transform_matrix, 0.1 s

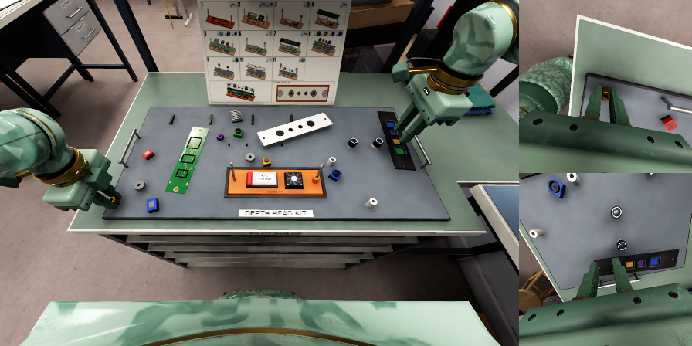R 496 -334 112, 0 1 -100, 100 -1 0, 25. L 361 339 29, 0 0 -100, 100 0 0, 15. Base. Head 0 58. Camera 171 0 453, 53 0 -85, 0 -100 0
right matrix: 0.006 1.000 0.000 0.496 1.000 -0.006 0.009 -0.334 0.009 0.000 -1.000 0.112; gripper: 0.025
left matrix: -0.002 1.000 -0.004 0.361 1.000 0.002 0.000 0.339 0.000 -0.004 -1.000 0.029; gripper: 0.015
base: 0.000 0.000 0.000
head: 0.000 1.013

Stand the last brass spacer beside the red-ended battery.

left matrix: -0.002 1.000 -0.002 0.363 1.000 0.002 0.000 0.333 0.000 -0.002 -1.000 0.050; gripper: 0.000
head: -0.002 1.010
